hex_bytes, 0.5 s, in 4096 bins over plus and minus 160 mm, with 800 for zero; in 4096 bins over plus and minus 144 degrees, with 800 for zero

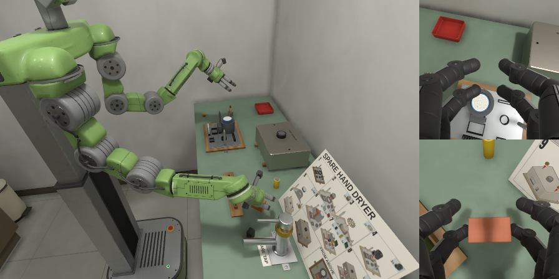R 142 722 594, 39 78 49, 79 -1 -61, 64, tips 19 -40 146, 18 40 147, -18 32 147, -18 -31 147. L 76 487 1188, 68 71 20, 28 0 -96, 21, tips 19 18 147, 18 -18 146, -18 -18 147, -18 18 147. Base. Camera 807, -5 58 82, 100 8 0

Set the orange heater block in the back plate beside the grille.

C2261183E6E97C78EC7D88008008008008008008008008008008008007FC7F37FC800800800D60800800800800800800800800800800800800800800800
